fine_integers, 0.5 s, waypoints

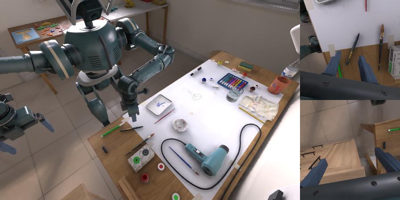R 356 -429 227, 0 0 -100, 0 100 0, 110. L 434 -65 103, 0 0 -100, 92 -39 0, 40. Base. Camera 788 -262 674, -50 44 -75, 66 75 0
35568,-42930,22696,-13,31411,-1,11000,43408,-6536,10288,-26134,-17398,-1,4037,0,0,0

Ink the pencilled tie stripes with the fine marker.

35558,-42926,22681,-13,31415,0,11000,43932,-6533,8884,-26948,-16122,-42,4037,-26,25,1
